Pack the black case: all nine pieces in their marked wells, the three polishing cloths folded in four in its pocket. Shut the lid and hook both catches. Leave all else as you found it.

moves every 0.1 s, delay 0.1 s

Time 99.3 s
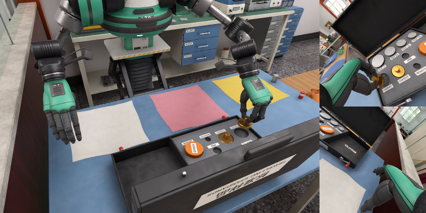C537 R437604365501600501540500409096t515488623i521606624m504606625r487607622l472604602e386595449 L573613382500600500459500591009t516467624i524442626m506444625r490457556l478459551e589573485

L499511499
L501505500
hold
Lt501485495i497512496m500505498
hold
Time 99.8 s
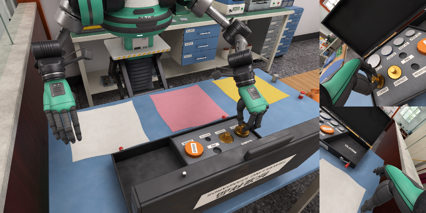C537 R437604365501600501540500409096t515488623i521606624m504606625r487607622l472604602e386595449 L572619380500600500460500591009t516467624i524442626m506444625r490457556l478459551e587575484

hold
hold
hold
L500498501
hold
hold
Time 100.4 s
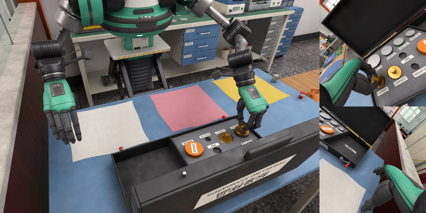C537 R437604365501600501540500409096t515488623i521606624m504606625r487607622l472604602e386595449 L572619380500600500460500591009t516466624i524442626m506444625r490457556l478459551e587575485

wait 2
L499500500
hold
L499502500
L500502500
L500503500
L500503500
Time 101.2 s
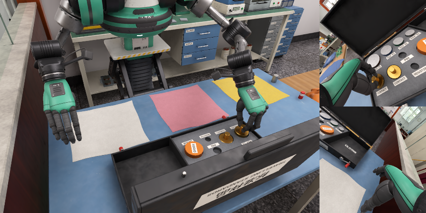C537 R437604365501600501540500409096t515488623i521606624m504606625r487607622l472604602e386595449 L572620380500600500460500591009t516466624i524442626m506444625r490457556l478459551e587576485

L499504500
L500504500
L500504500i497513495m500505498
hold
L500500501
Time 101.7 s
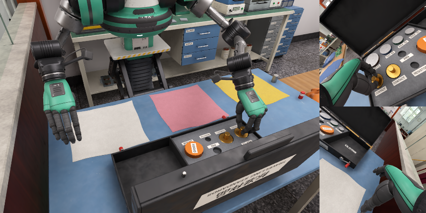C537 R437604365501600501540500409096t515488623i521606624m504606625r487607622l472604602e386595449 L572622380500600500460500591009t515467624i524442626m506444625r490457556l478459551e586576485

L500500501501500500500
hold
hold
Lt501492498i499506498m500502499
Lt500499500i500499500m500500501
